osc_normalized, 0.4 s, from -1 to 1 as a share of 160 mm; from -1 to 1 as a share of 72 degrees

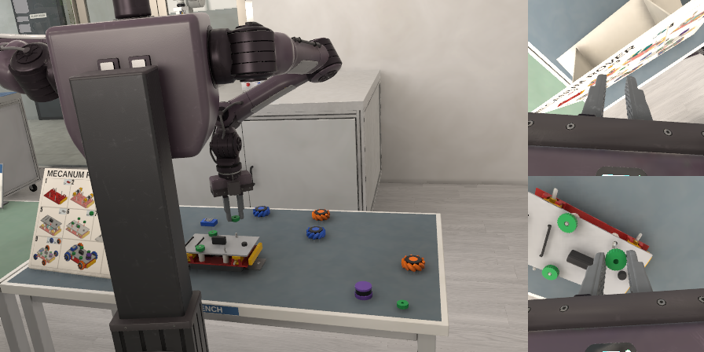R 322 -111 926, 1 0 -100, 33 -94 0, 24. L 373 274 1132, 0 0 -100, -84 -54 0, 22. Base. Camera -988 -319 1482, 94 8 -32, 6 -99 -9

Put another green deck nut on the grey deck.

[-0.013, 0.020, -0.107, -0.002, 0.002, 0.007, 1.00, 0.001, -0.002, 0.000, 0.000, 0.000, 0.000, 0.60, 0.000, 0.000, 0.000]
